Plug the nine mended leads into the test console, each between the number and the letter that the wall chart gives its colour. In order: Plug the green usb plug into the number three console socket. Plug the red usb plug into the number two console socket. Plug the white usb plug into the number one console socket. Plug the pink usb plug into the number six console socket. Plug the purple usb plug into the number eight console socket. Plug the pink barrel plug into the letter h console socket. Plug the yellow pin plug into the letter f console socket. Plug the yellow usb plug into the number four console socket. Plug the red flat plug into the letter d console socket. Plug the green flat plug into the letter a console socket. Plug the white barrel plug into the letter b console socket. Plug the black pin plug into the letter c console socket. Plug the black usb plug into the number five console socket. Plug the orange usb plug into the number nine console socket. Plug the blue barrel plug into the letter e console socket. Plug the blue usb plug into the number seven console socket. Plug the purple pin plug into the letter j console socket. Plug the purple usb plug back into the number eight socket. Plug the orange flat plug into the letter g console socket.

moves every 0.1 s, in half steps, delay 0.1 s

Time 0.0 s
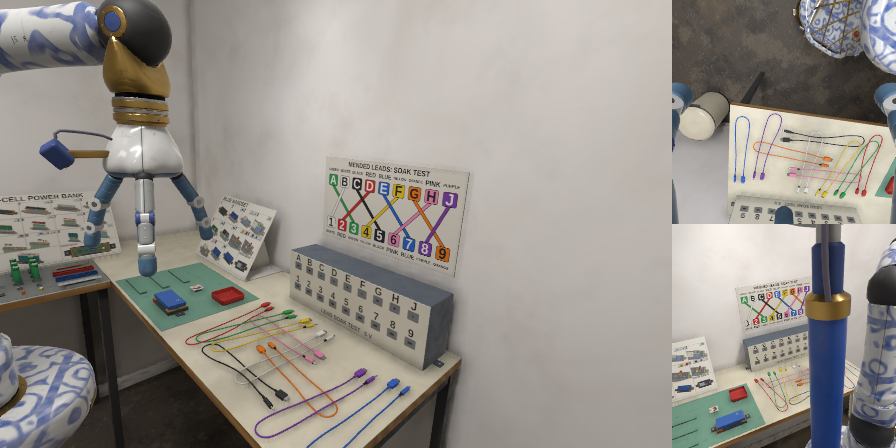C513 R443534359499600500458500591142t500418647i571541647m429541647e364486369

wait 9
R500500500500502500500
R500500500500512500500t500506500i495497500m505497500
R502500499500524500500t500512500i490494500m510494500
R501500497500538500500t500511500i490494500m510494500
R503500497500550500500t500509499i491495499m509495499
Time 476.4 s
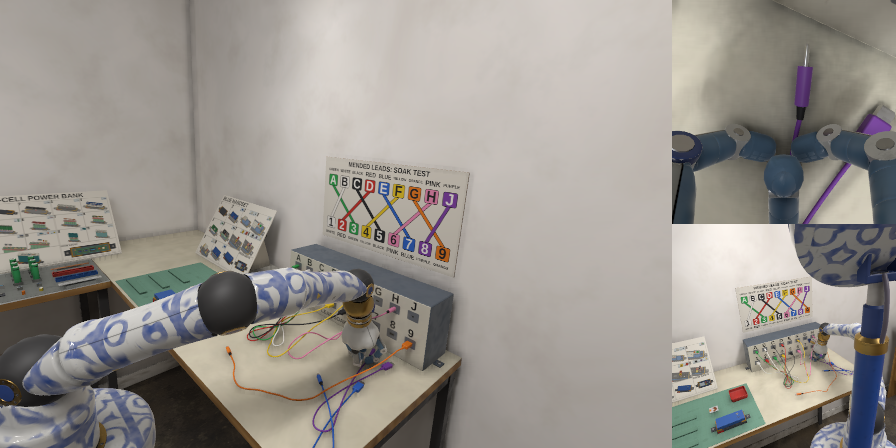C513 R525638448511597521565509424018t500485632i513507632m518490595e464562376

R504502511
R502504506
hold
hold
hold
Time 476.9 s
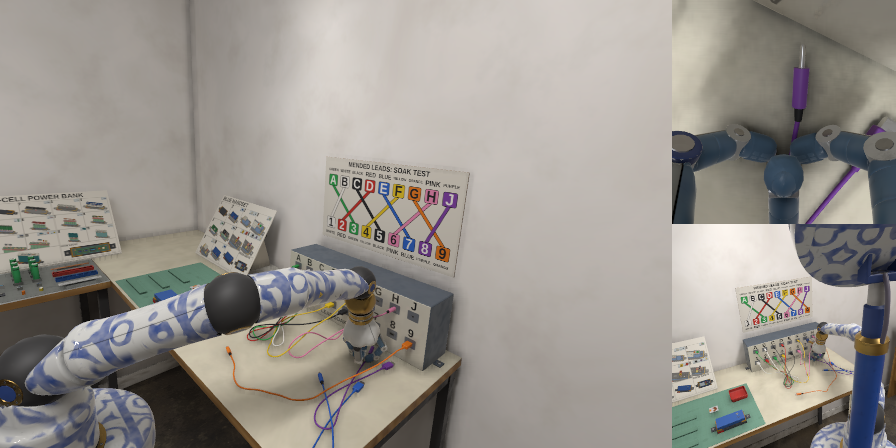C513 R526638449511597520566508425017t500485632i512507631m518490595e464563378

hold
hold
hold
hold
hold
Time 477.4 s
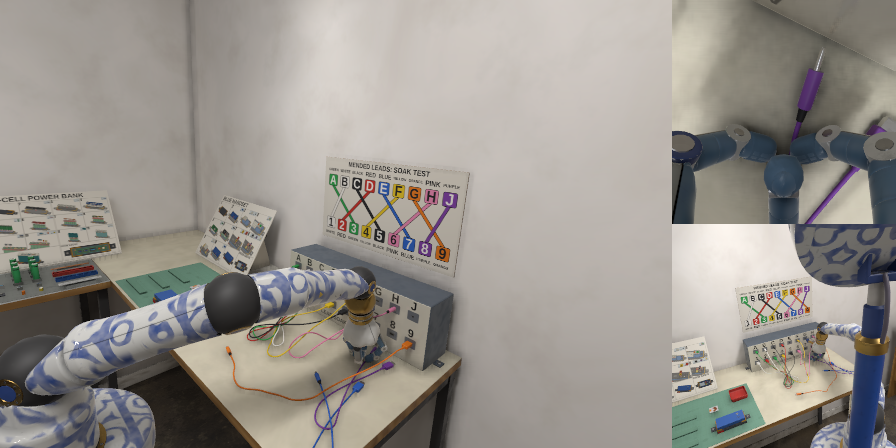C513 R526638449511597520566508425017t500485632i512507631m518490595e464563378

hold
hold
hold
hold
hold
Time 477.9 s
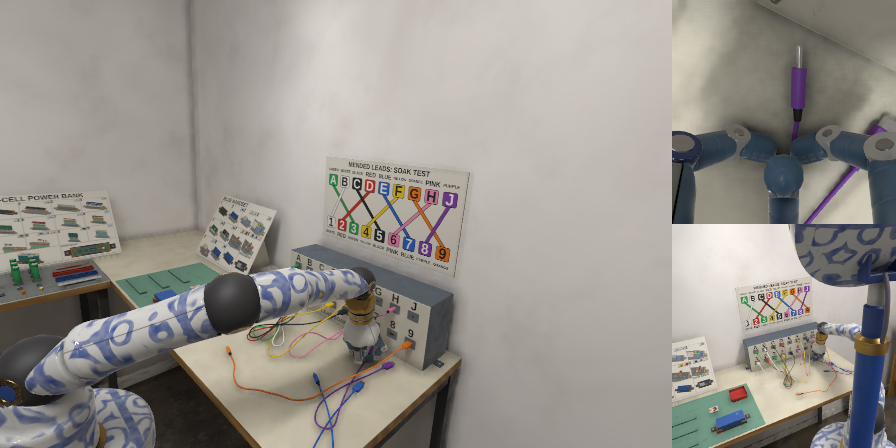C513 R526638449511597520566508425017t500485632i512507631m518490595e464563378

hold
hold
hold
hold
hold
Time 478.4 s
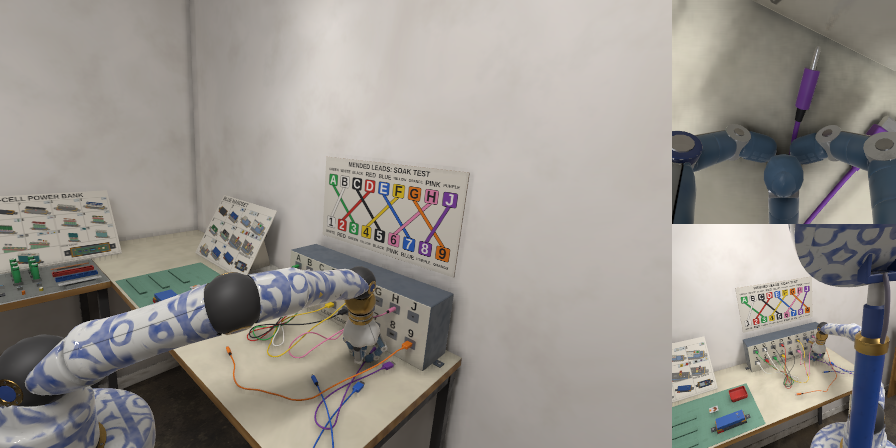C513 R526638449511597520566508425017t500485632i512507631m518490595e464563378

hold
hold
hold
hold
hold
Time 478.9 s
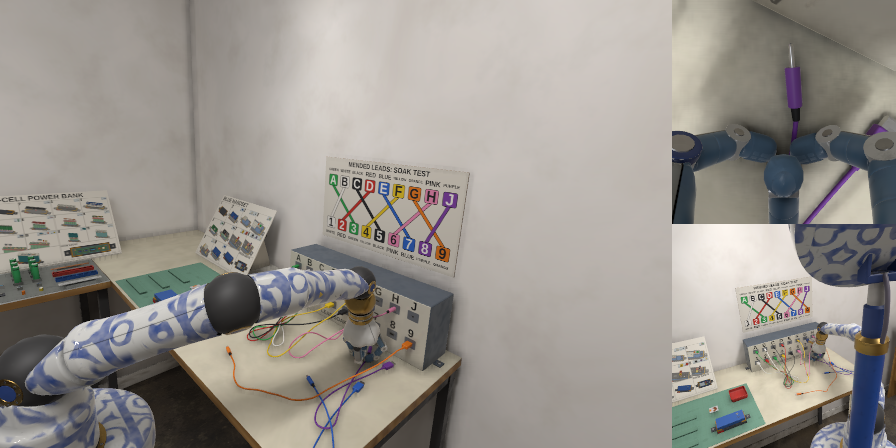C513 R526638449511597520566508425017t500485632i512507631m518490595e464563378

hold
hold
hold
hold
hold
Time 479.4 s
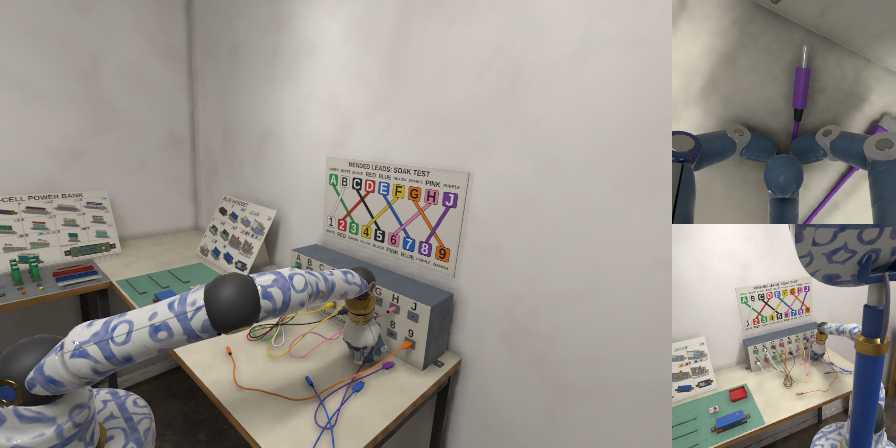C513 R526638449511597520566508425017t500485632i512507631m518490595e464563378

hold
hold
hold
hold
hold
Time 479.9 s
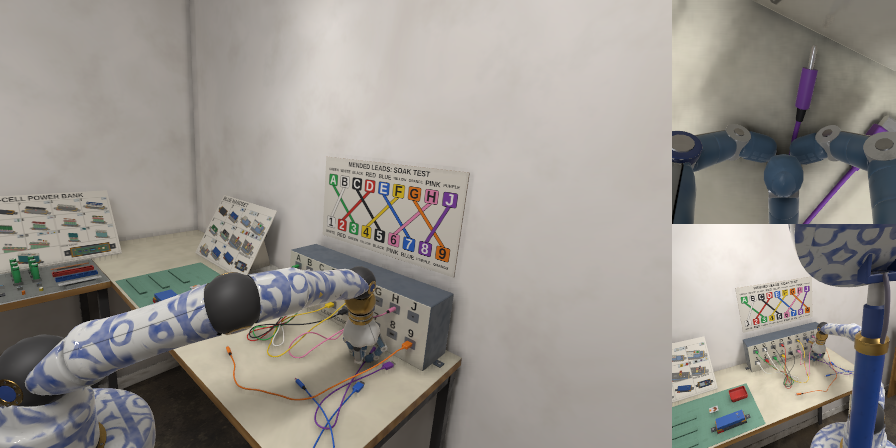C513 R526638449511597520566508425017t500485632i512507631m518490595e464563378

hold
hold
hold
hold
hold
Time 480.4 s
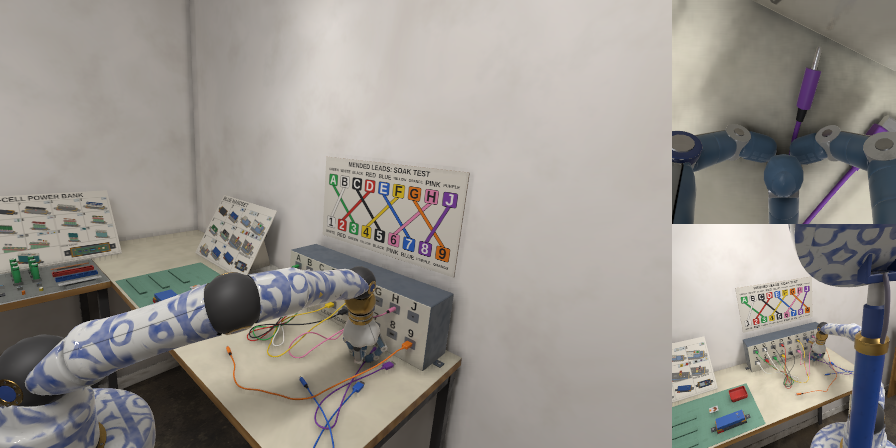C513 R526638449511597520566508425017t500485632i512507631m518490595e464563378

hold
hold
hold
hold
hold
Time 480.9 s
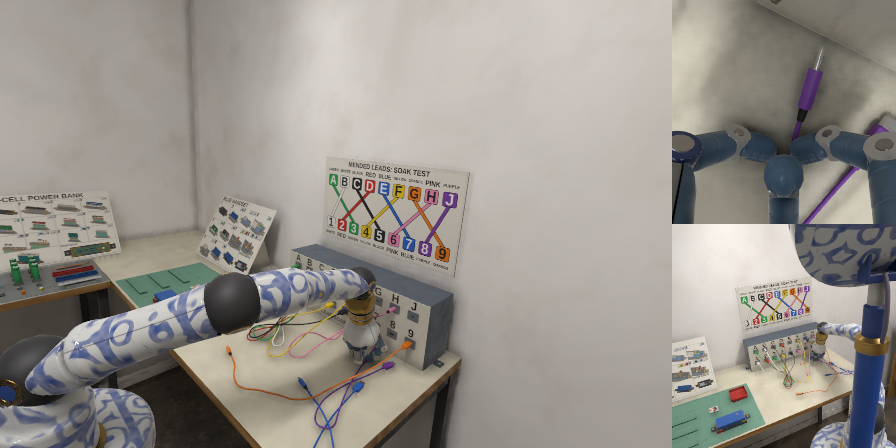C513 R526638449511597520566508425017t500485632i512507631m518490595e464563378

R499502496
R494502489
R490504478
R484504470500496500500
R482502462i499502501
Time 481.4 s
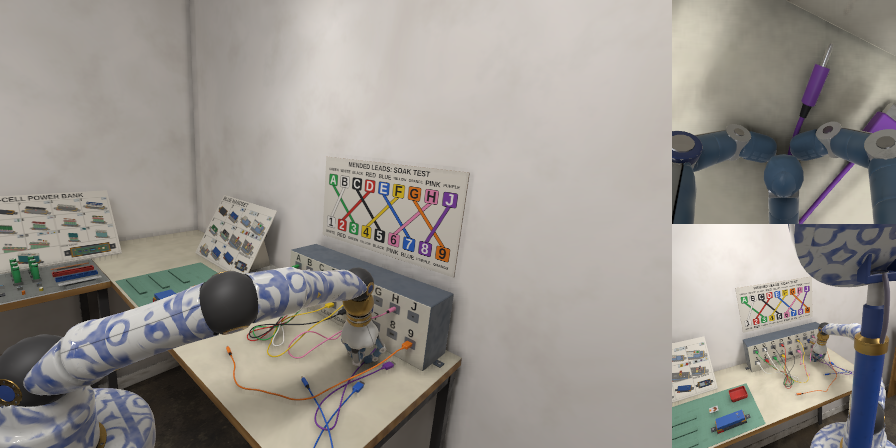C513 R524638445511597521567508426018t500485632i514506632m518490595e463561374

R482502462498496501500
R490500474
R502500489
R509500501
R511500511
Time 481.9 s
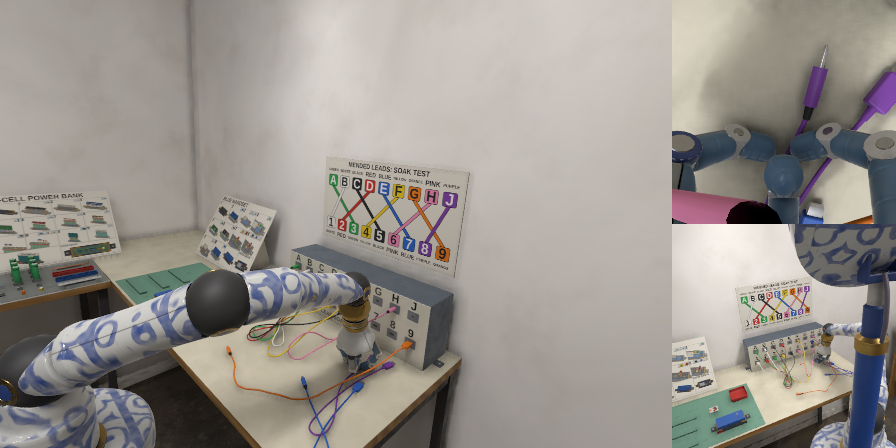C513 R522638440510597520568508427017t500485632i513507632m518490595e462559369

R511500519
R512500526
R508502521
R502504512
hold
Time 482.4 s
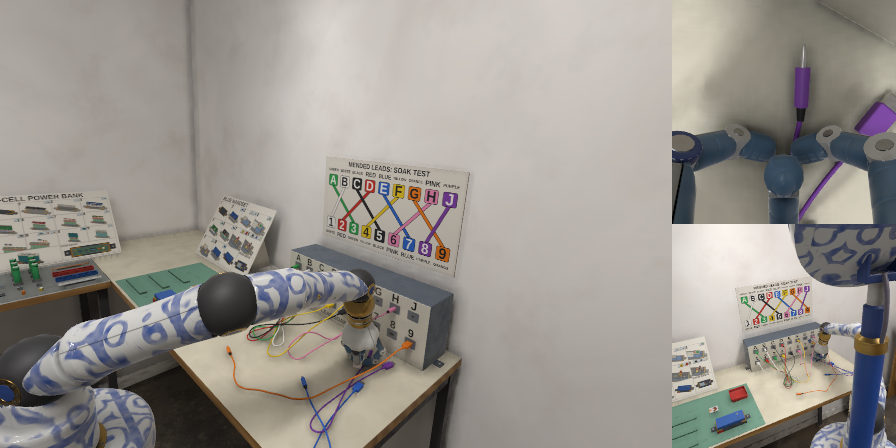C513 R525638445510597520568508427017t500485632i511508631m518490595e464561374

hold
hold
hold
hold
hold
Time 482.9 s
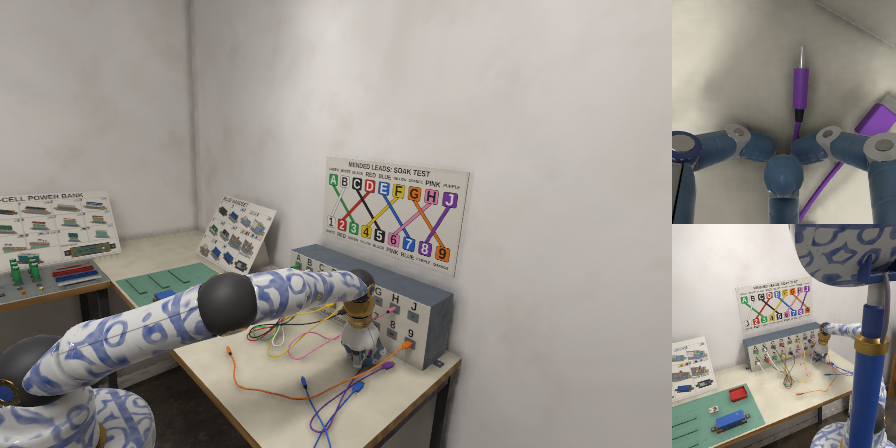C513 R525638445510597520568508427017t500485632i511508631m518490595e464561374

hold
hold
hold
hold
hold
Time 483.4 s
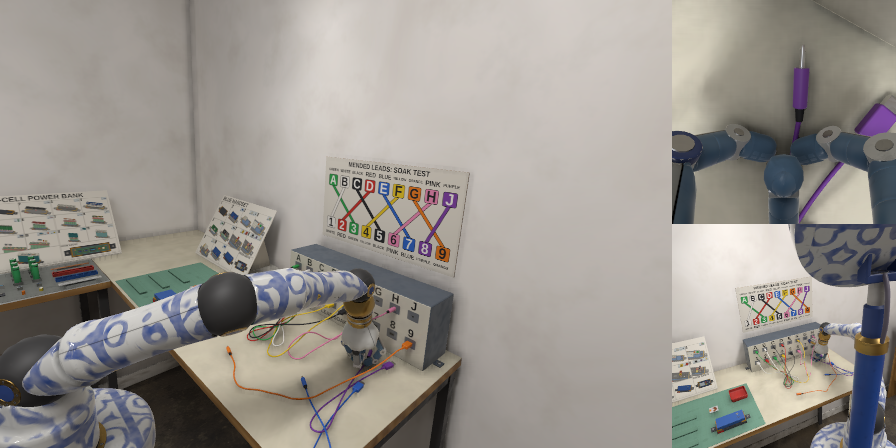C513 R525638445510597520568508427017t500485632i511508631m518490595e464561374

hold
hold
hold
hold
hold
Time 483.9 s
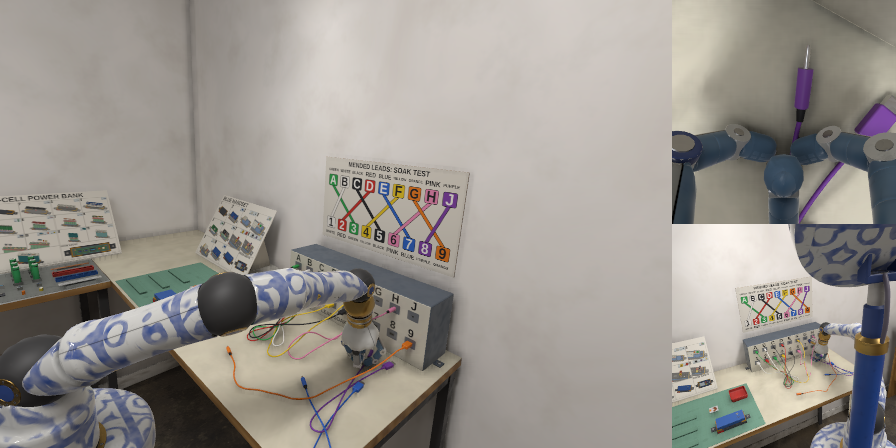C513 R525638445510597520568508427017t500485632i511508631m518490595e464561374

hold
hold
hold
hold
hold
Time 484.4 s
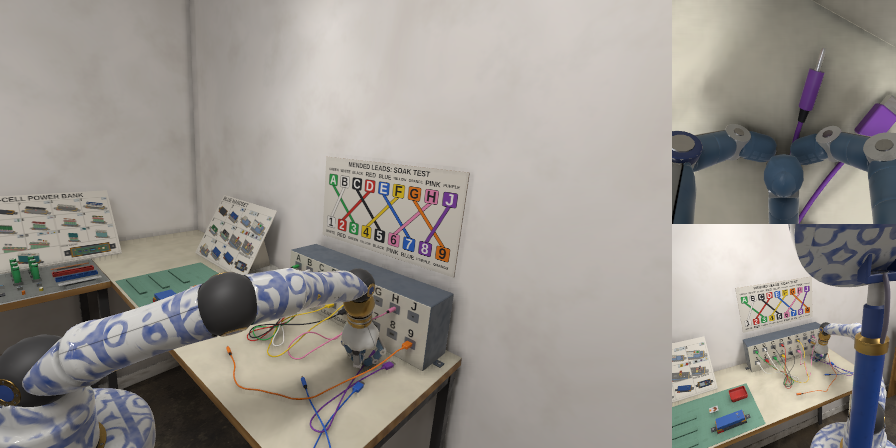C513 R525638445510597520568508427017t500485632i511508631m518490595e464561374

hold
hold
hold
hold
hold
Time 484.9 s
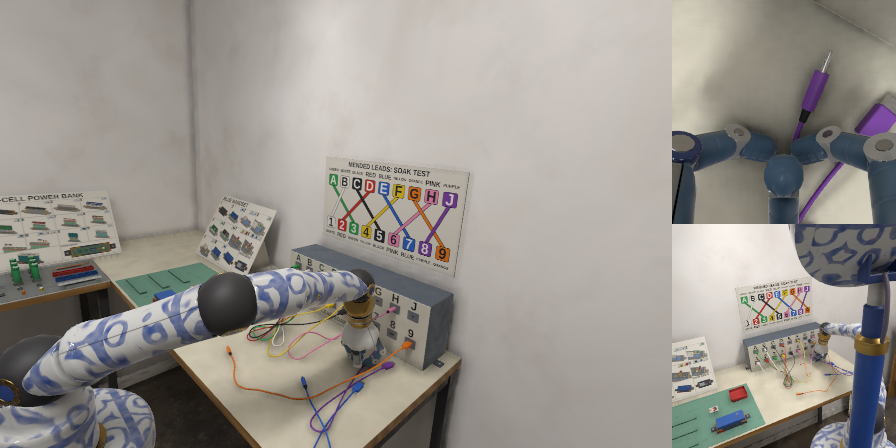C513 R525638445510597520568508427017t500485632i511508631m518490595e464561374

hold
hold
hold
hold
hold
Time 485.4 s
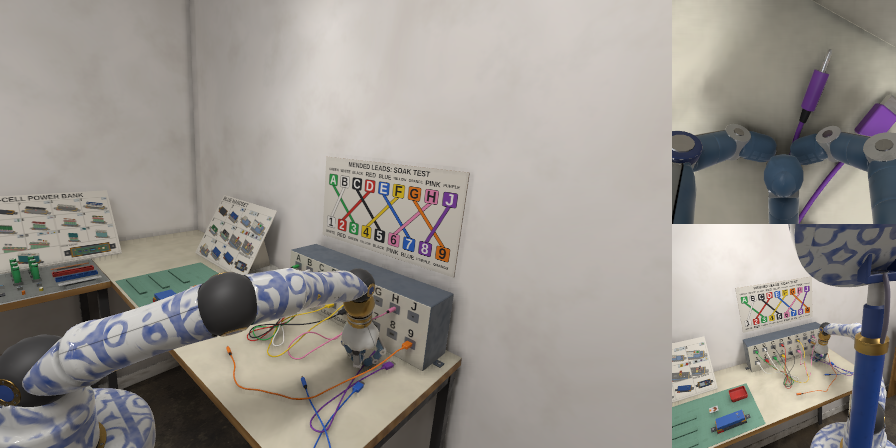C513 R525638445510597520568508427017t500485632i511508631m518490595e464561374

hold
hold
hold
hold
hold
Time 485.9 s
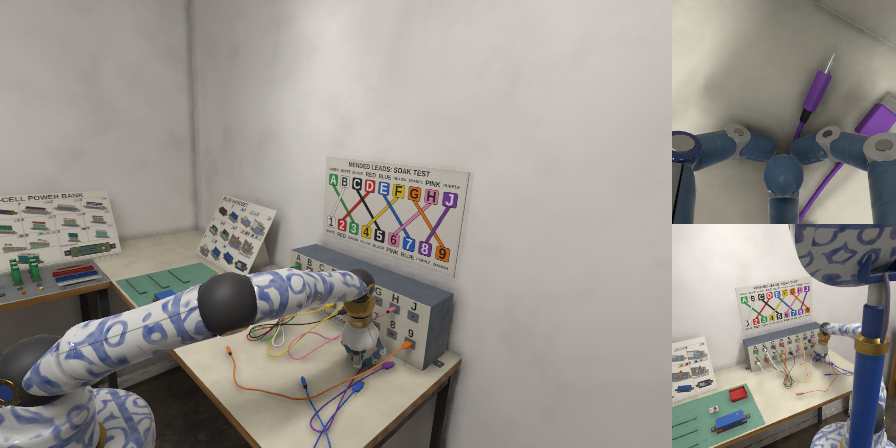C513 R525638445510597520568508427017t500485632i511508631m518490595e464561374

hold
hold
hold
hold
hold
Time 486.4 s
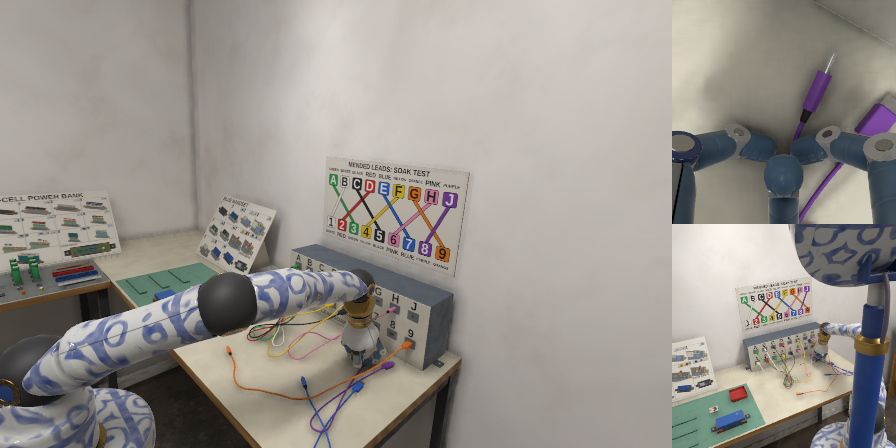C513 R525638445510597520568508427017t500485632i511508631m518490595e464561374

hold
hold
hold
R498504494
R494504489
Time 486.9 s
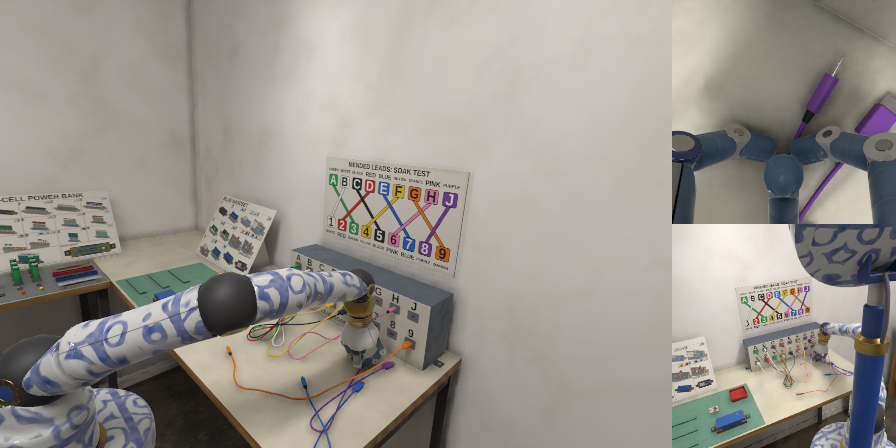C513 R525638445510597520568508427017t500485632i512507631m518490595e464561374

R489502481
R486502473
R484502474
R486502480
R491494488
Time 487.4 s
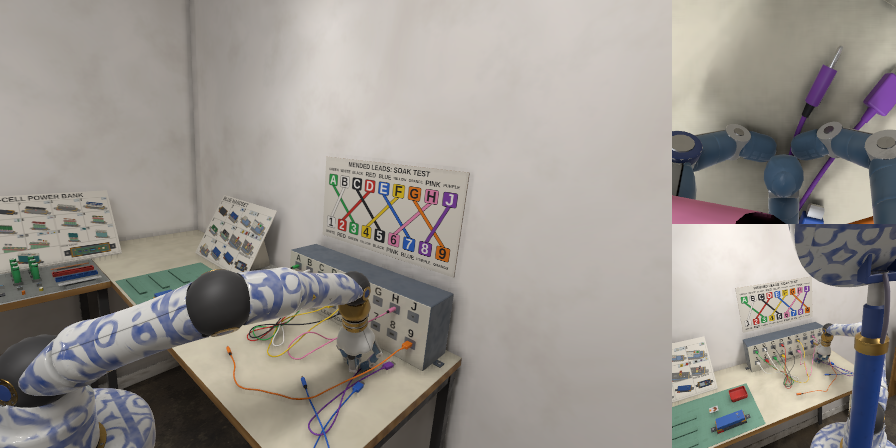C513 R521638440511597520568508427018t500485632i514507632m518490595e462558368

R499486496
R510486505
R519494510
R516504513500504500500
R509508514502506499500
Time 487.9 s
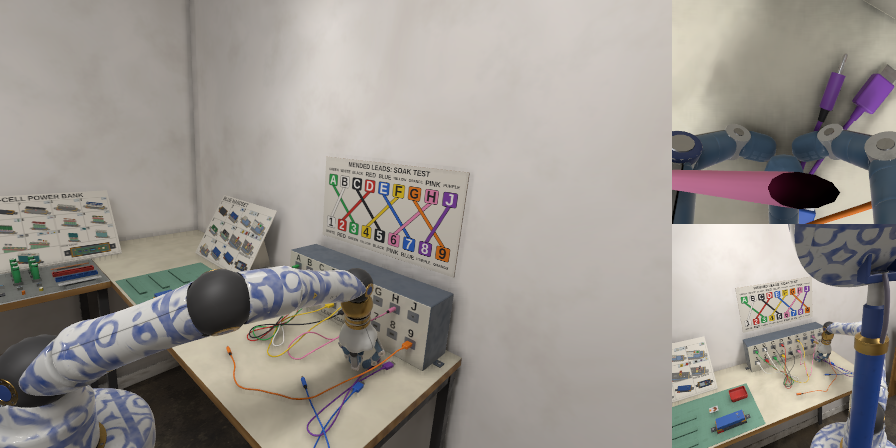C513 R524636441510597520567508426018t500485632i513508633m518490595e462559370

R506508517500506500500
R508504516500506500500
R505504513
R502504506
R501504502
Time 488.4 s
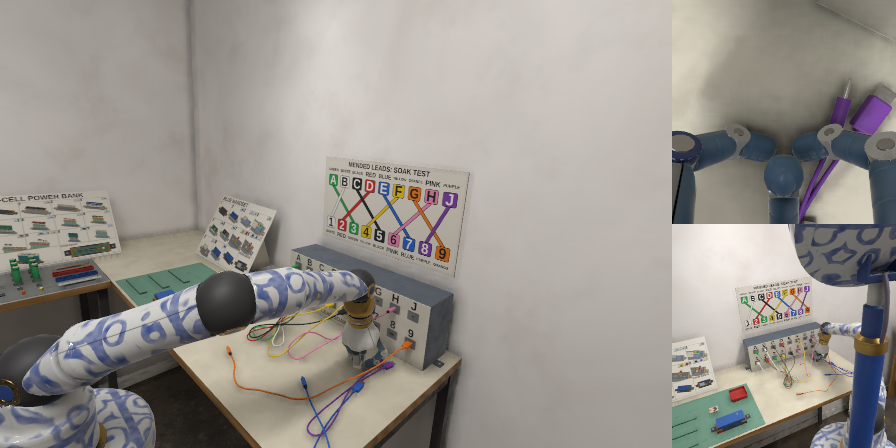C513 R525638444511597520564508424018t500485632i513508633m518490595e463561374

hold
hold
hold
R500494500
R500488500
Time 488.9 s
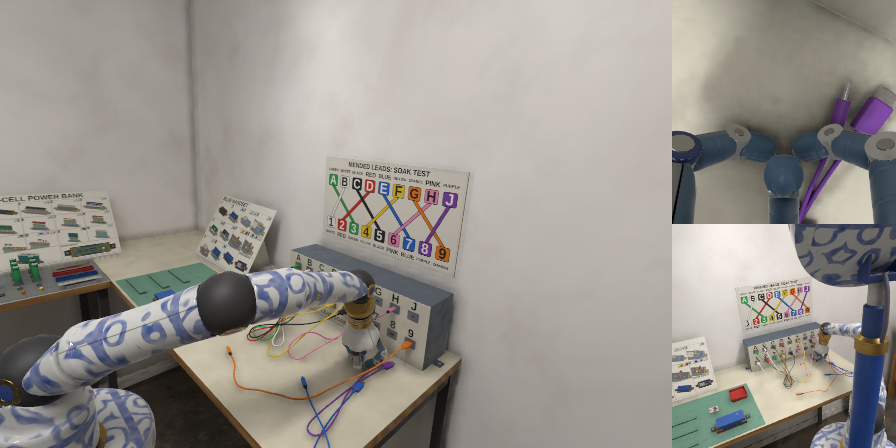C513 R525638444511597520564508424018t500485632i513508633m518490595e463561374

R501486497507504497500
R502486495515510494500
R502486493516512492500
R502488495516512492500
R509490495516514492500
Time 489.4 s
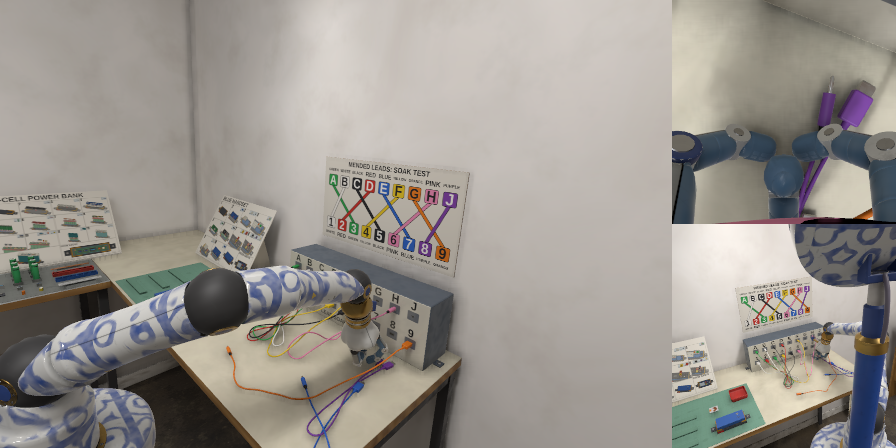C513 R526634444518594529559514420018t500485632i513508633m518490595e461557367

R515492494516516492500
R519494495516516492500
R517494494514516493500
R511496496509510495500
hold
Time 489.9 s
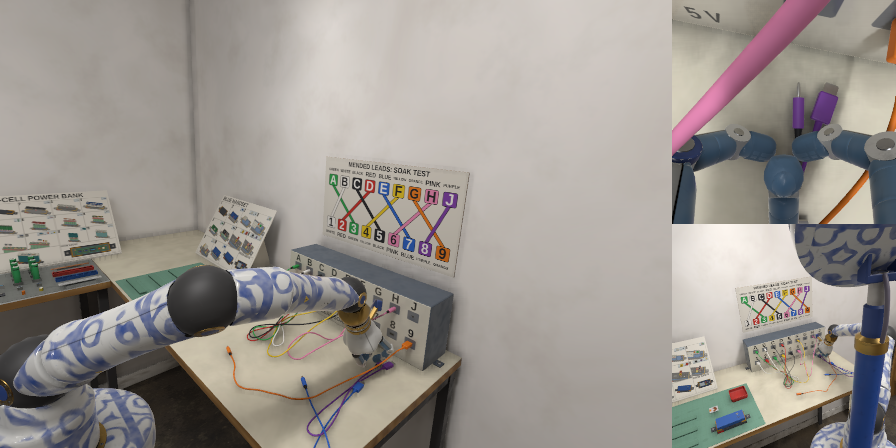C513 R530632443529588537549520415018t500485632i513508633m518490595e459554362

hold
hold
R505508502
R510518505
R510520505
R503516503
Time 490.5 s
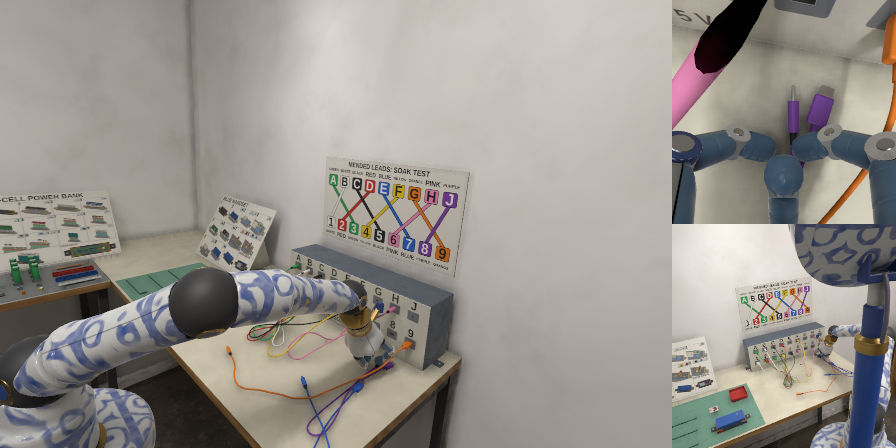C513 R532635443529588537549520415018t500485632i513508633m518490595e461556363

R497512503
R493508505
R492506507498496501500
R490506508495492504500
R487504511492488507500
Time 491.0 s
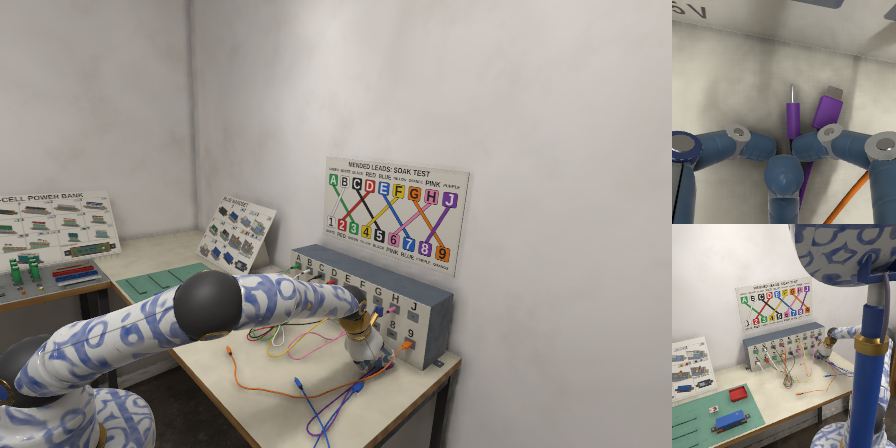C513 R531637444528589537550520416018t500485632i513508632m518490595e461557364

R483504513486484509500
R483504513482480509500
R485502512480480510500
R490504508482486509500
R496506506486492507500
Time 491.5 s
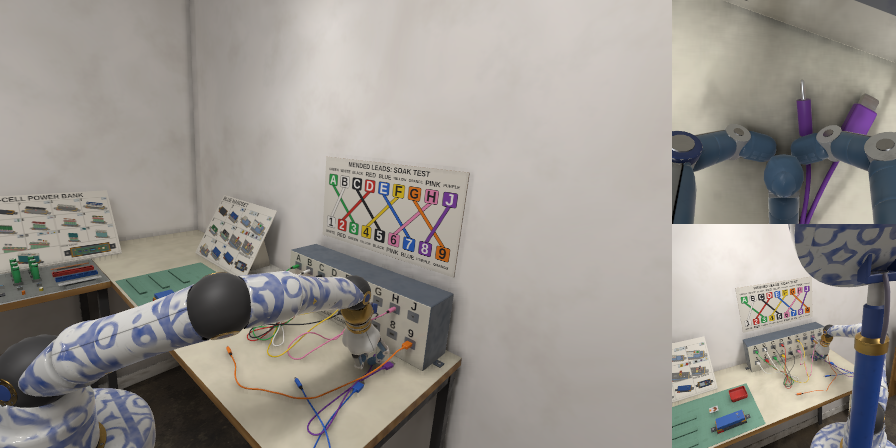C513 R526637447516595528561513422017t500485632i512508632m518490595e463560371

R499504503491496503500
hold
R500504500
R500504500499500503500
hold
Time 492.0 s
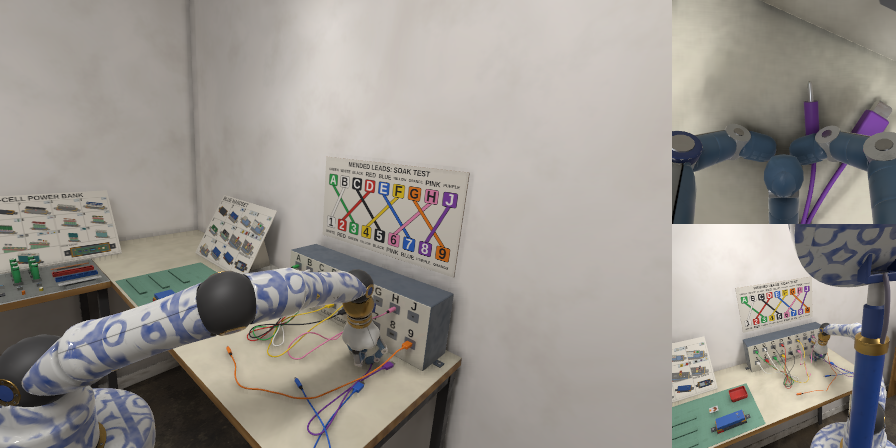C513 R526638447514596523563510423017t500485632i511507631m518490595e463561374

hold
hold
hold
hold
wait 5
R500494500
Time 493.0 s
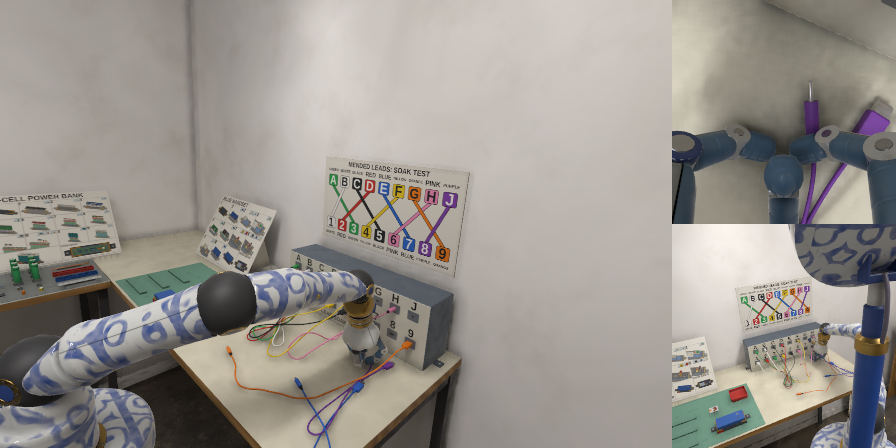C513 R526638447513597523563510423017t500485632i511507631m518490595e464561374

R499484498503502501500
R497476491511512500500
R494476479519522499500
R499484475520526501500
R508492476517526506500
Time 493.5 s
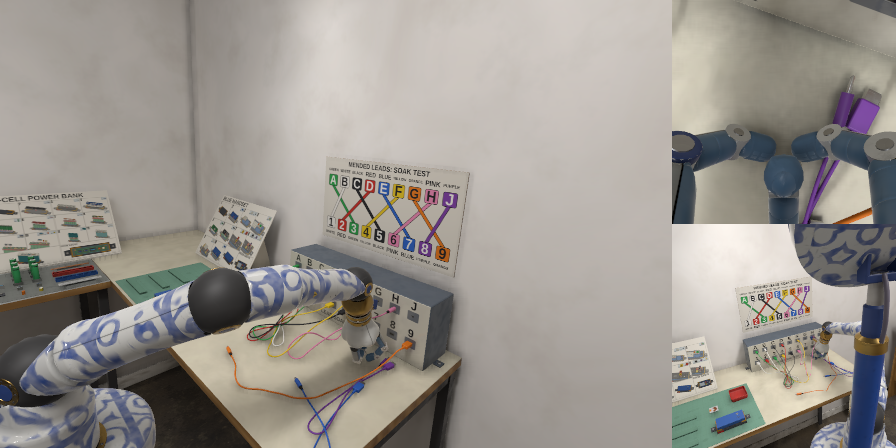C513 R525633444516594530554517418018t500485632i513508633m518490595e461556366

R511496479518526508500
R511496479515524507500
R508498486510514503500
hold
hold
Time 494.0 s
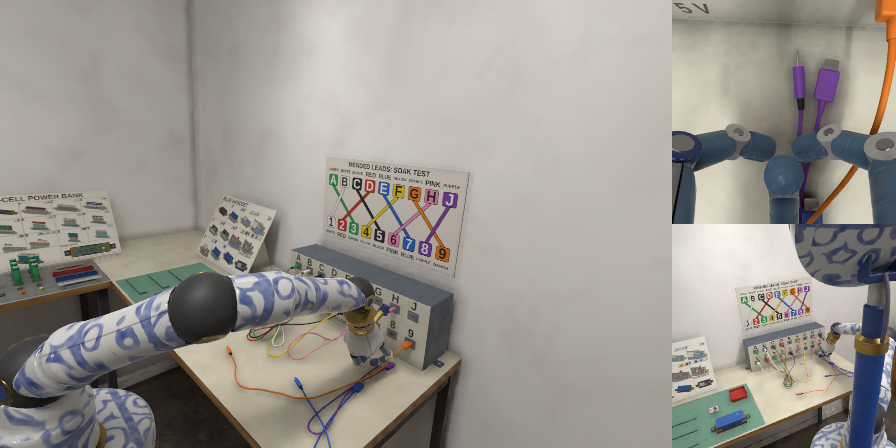C513 R528632440518591538537529412018t500485632i513508633m518490595e460556360

hold
hold
R510508503501506504500
R518514504505512507500
R518518504
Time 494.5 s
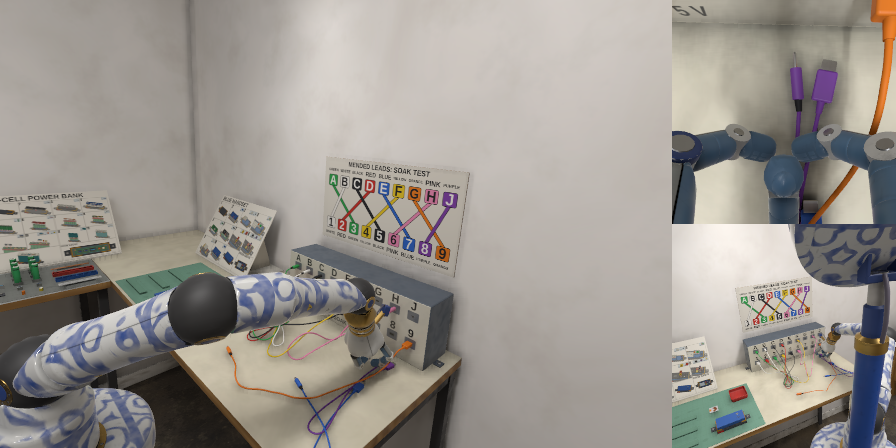C513 R529634440517591538534531411018t500485632i513508633m518490595e461558362

R512516504
R505516502
R503512501
R503506497
R505502492
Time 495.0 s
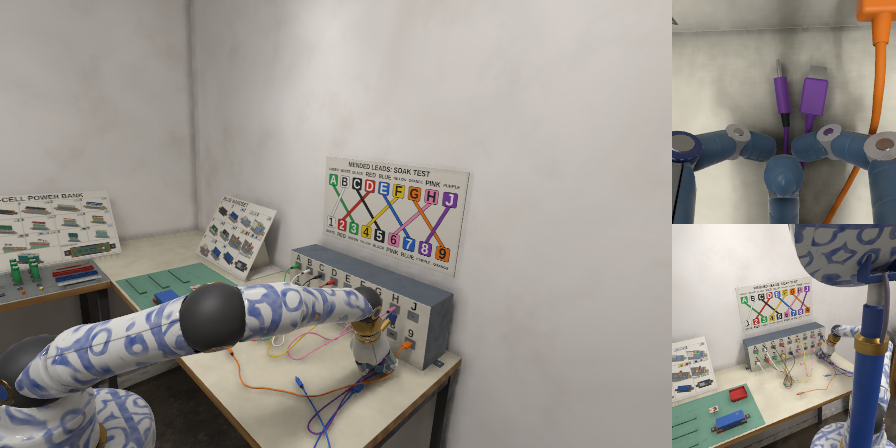C513 R531637441517591539532532411018t500485632i513507632m518490595e463561362

R508502482
R510502475
R509502473
R509500478
R504494488
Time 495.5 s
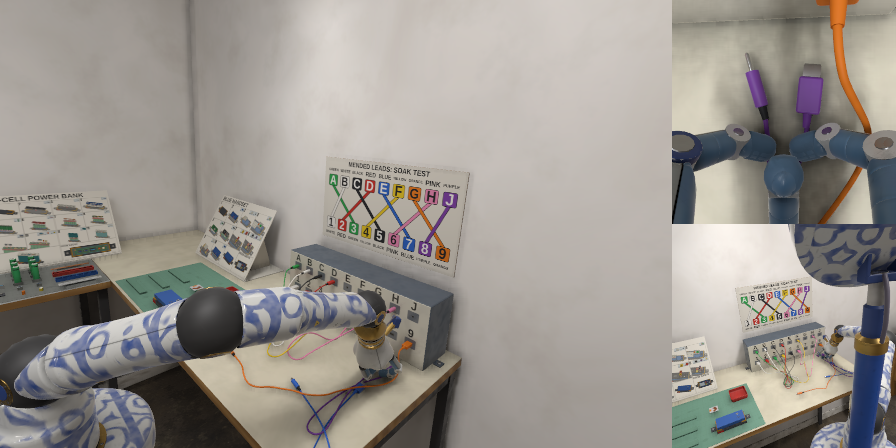C513 R534637436517591539532532411017t500485632i513506632m518490595e463562359

R500488496
R492482507
R482480520
R473484529
R470488533
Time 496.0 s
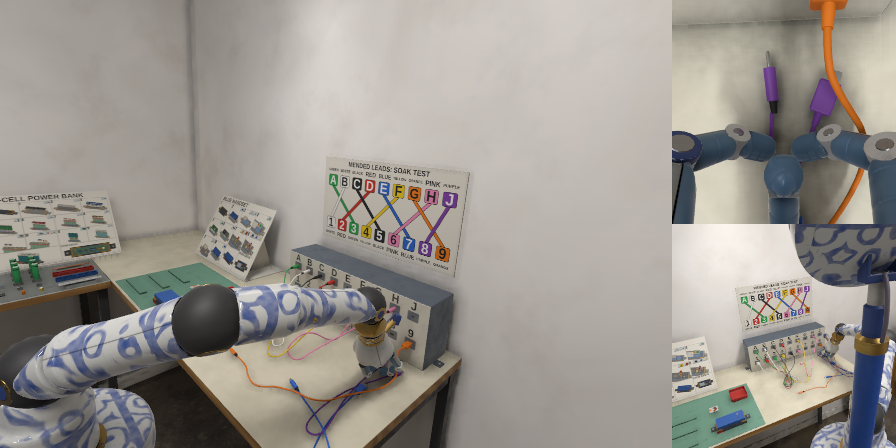C513 R531634437518591539532532411018t500485632i513508633m518490595e461558360

R481494522
R493498509
hold
hold
hold
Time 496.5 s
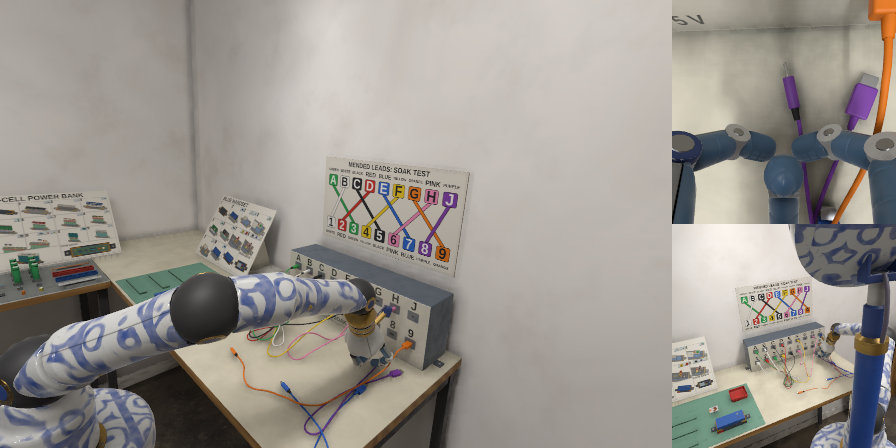C513 R528633441518591539532532411018t500485632i513508633m518490595e461557361

hold
hold
hold
hold
hold
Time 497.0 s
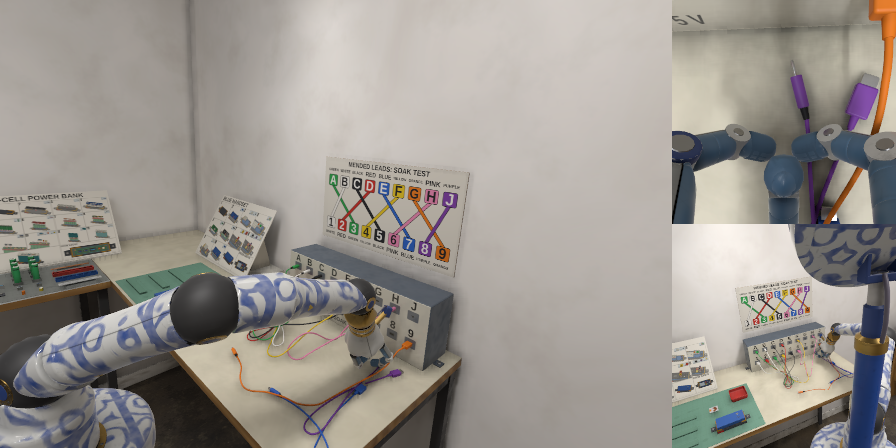C513 R528633441517591539532532411018t500485632i513508633m518490595e461557361

hold
hold
hold
hold
hold
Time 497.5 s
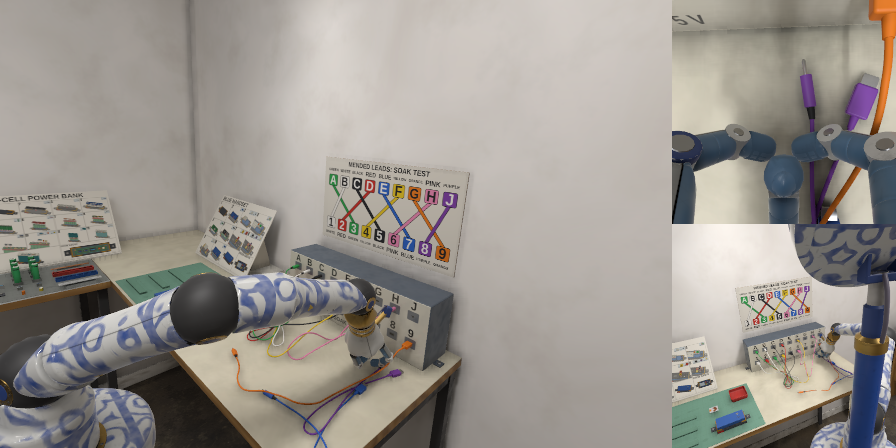C513 R528633441517591539532532411018t500485632i513508633m518490595e461557361

hold
hold
hold
hold
hold
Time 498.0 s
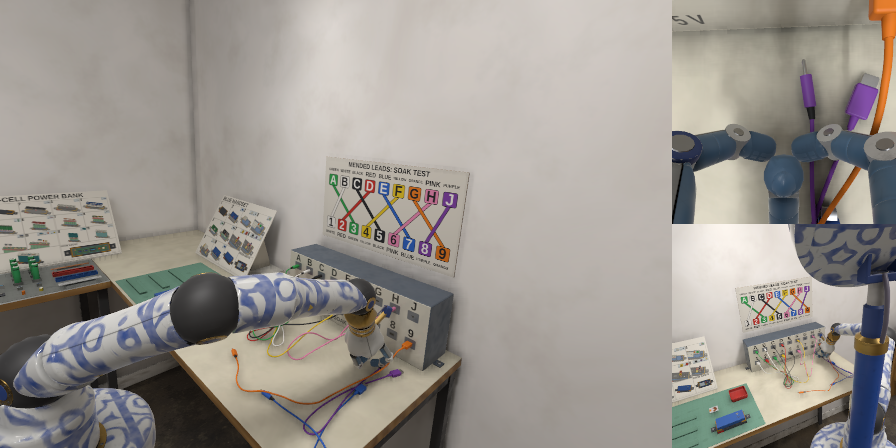C513 R528633441517591539532532411018t500485632i513508633m518490595e461557361

hold
hold
R510508503496490500500
R520518508491482499500
R518520508491486499500
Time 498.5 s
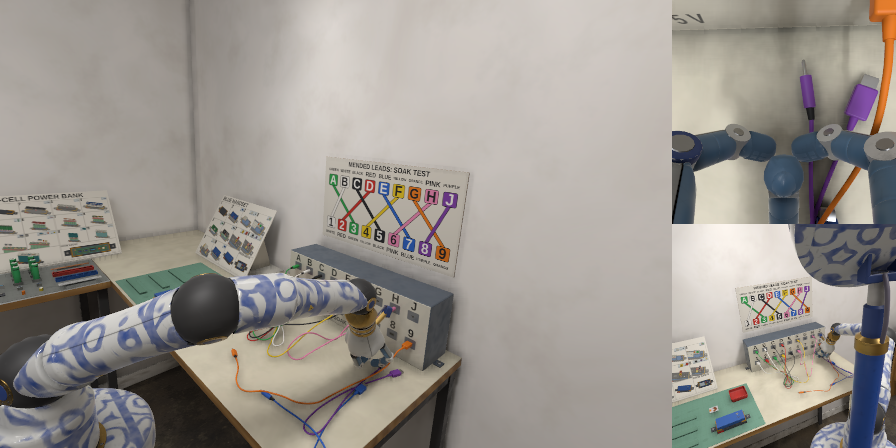C513 R529634441516591538536530412018t500485632i513508633m518490595e463560364

R508514504
R501508502
R500508500
R496506495
R492502490
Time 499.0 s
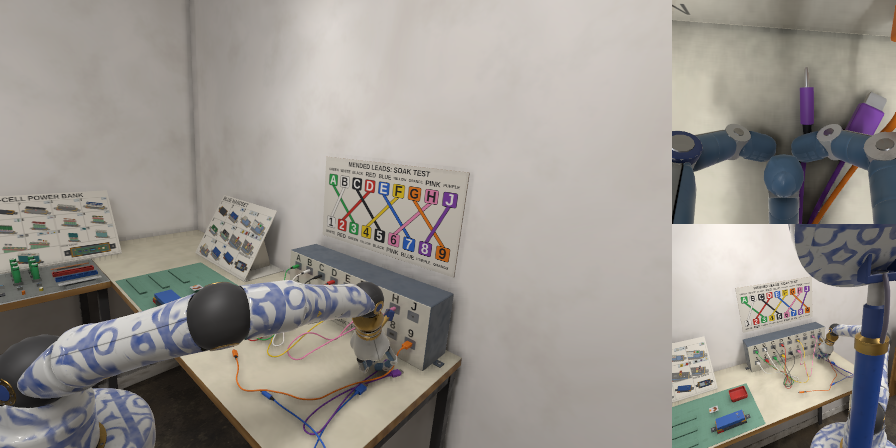C513 R531637442515592536540527412018t500485632i513507632m518490595e463562365

R485502482
R478502476
R476502470
R478500474
R486494484
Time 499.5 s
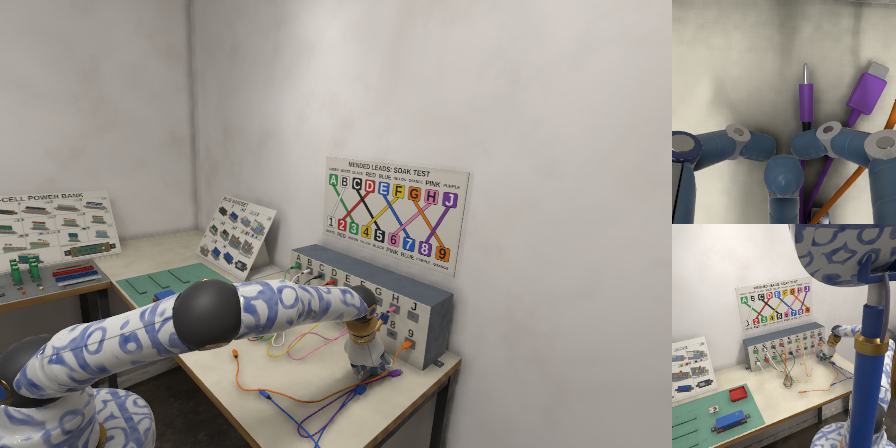C513 R526637436515592536540527412018t500485632i514506633m518490595e460557358

R498486494498500501500
R514478497490498495500
R525476497479496491500
R522482501478494491500
R513488506481496494500
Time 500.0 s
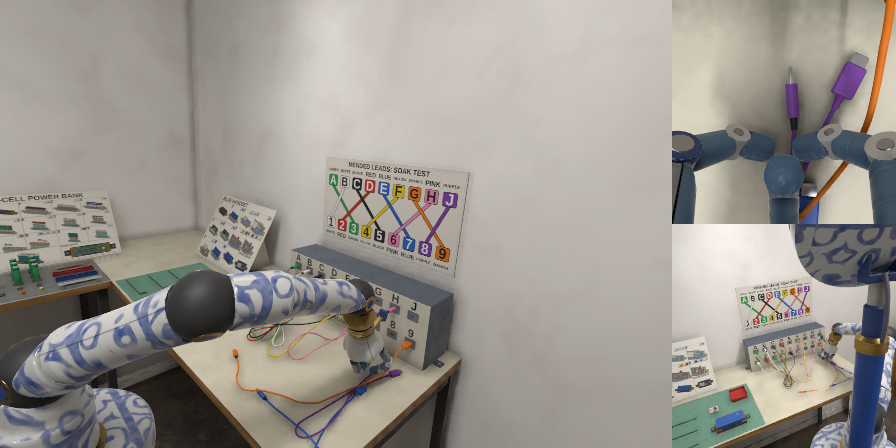C513 R528633434518595527543517411018t500485632i513508633m518490595e460555364

R507494506489498498500
hold
hold
hold
hold
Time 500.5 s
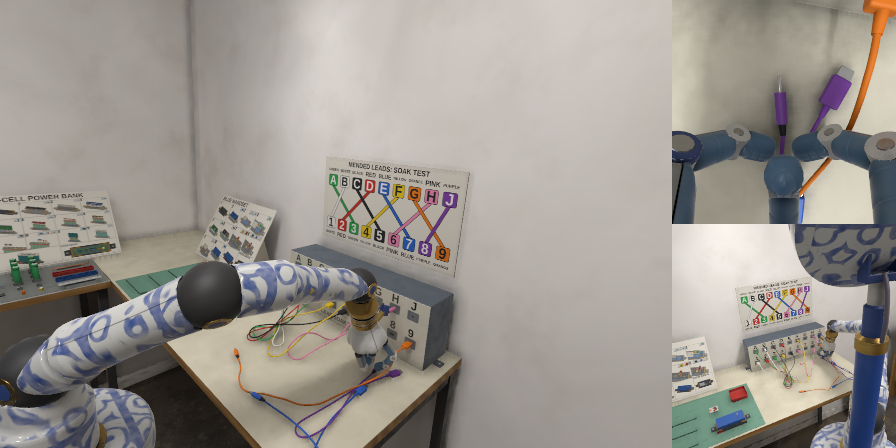C513 R530632435519596521544510411018t500485632i513508633m518490595e460554367

hold
R500498500
hold
hold
hold
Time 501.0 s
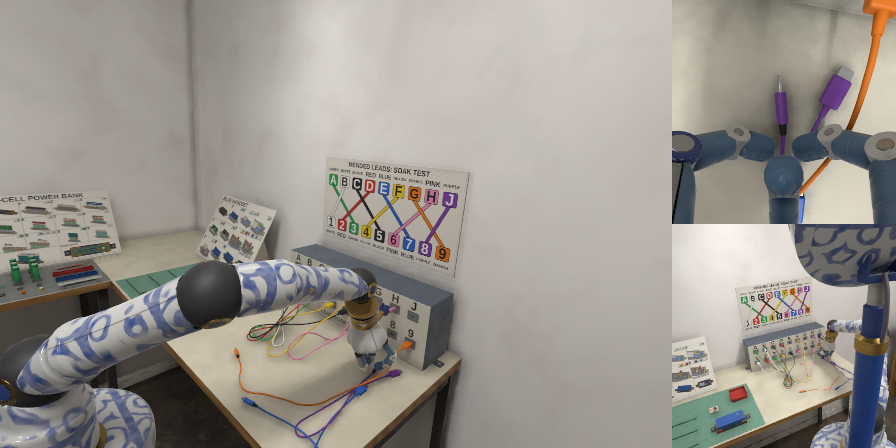C513 R530632435519596521544510411018t500485632i513508633m518490595e460554367

hold
hold
hold
hold
hold
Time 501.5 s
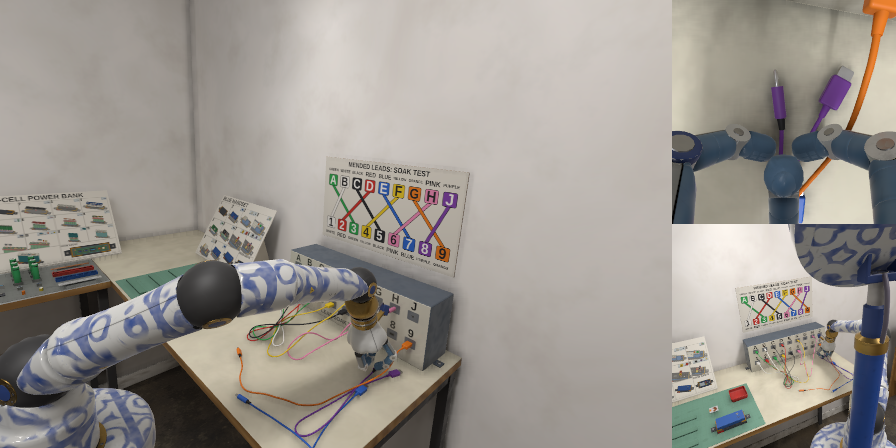C513 R530632435519596521544510411018t500485632i513508633m518490595e460554367

hold
hold
hold
hold
hold
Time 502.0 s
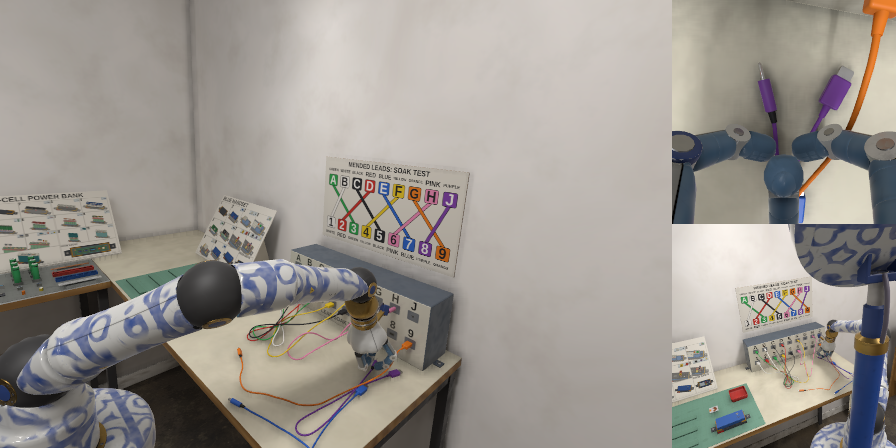C513 R530632435519596521544510411018t500485632i513508633m518490595e460554367

hold
hold
hold
hold
hold
